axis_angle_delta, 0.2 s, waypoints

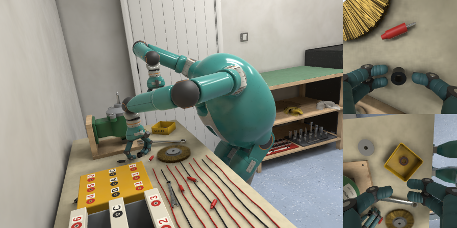R 351 -51 960, -1 -1 -100, -100 3 1, 22, tips 0 -20 130, 12 19 131, -12 19 131. L 514 163 801, 0 0 -100, 86 51 0, 38, tips 0 28 130, 12 -27 131, -12 -27 131. Base. Camera 613 1166 1282, -25 -92 -29, -95 29 -12

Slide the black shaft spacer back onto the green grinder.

right gripper: 2.3; index: 0.0 0.0 0.0; middle: 0.0 0.0 0.0
left position: 0.0 0.0 0.0; gripper: 3.3; thumb: 0.0 -0.4 0.0; index: 0.0 0.5 0.0; middle: 0.0 0.5 0.0
